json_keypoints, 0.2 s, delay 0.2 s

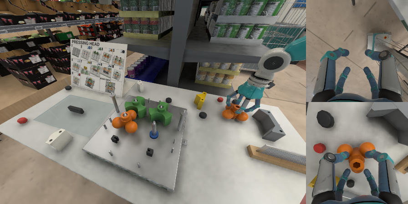R 292 -539 886, -1 1 -100, -54 84 1, 54, tips 0 -33 123, 34 0 123, 0 34 123, -33 0 124. L 271 421 1014, 1 0 -100, 67 -74 1, 54, tips 0 34 123, 33 0 123, 0 -34 123, -33 0 123. Base. Head -25 42. Camera 151 -35 1222, 67 -31 -67, -42 -91 0
{"right": {"points": [292.7, -540.0, 1005.8, 311.6, -569.9, 885.3, 271.8, -507.9, 886.2], "thumb": [0.0, -33.2, 123.4], "index": [33.9, 0.0, 123.3], "middle": [0.0, 33.9, 123.2], "ring": [-33.3, 0.0, 123.5]}, "left": {"points": [269.9, 421.4, 1134.1, 296.2, 393.7, 1014.4, 246.4, 448.4, 1013.7], "thumb": [0.0, 33.8, 122.9], "index": [33.3, 0.0, 123.0], "middle": [0.0, -33.6, 123.1], "ring": [-33.2, 0.0, 123.0]}, "base": [0.0, 0.0, 0.000], "head": [-0.436, 0.731]}

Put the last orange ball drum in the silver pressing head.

{"right": {"points": [292.6, -539.6, 1005.9, 304.8, -558.8, 885.6, 278.8, -518.5, 886.1], "thumb": [0.0, -19.2, 123.5], "index": [21.9, 0.0, 123.3], "middle": [0.0, 21.9, 123.2], "ring": [-20.3, 0.0, 123.5]}, "left": {"points": [270.3, 421.3, 1134.0, 296.5, 393.6, 1014.3, 246.7, 448.3, 1013.6], "thumb": [0.0, 33.1, 123.0], "middle": [0.0, -33.1, 123.2], "ring": [-33.1, 0.0, 123.2]}, "head": [-0.434, 0.732]}
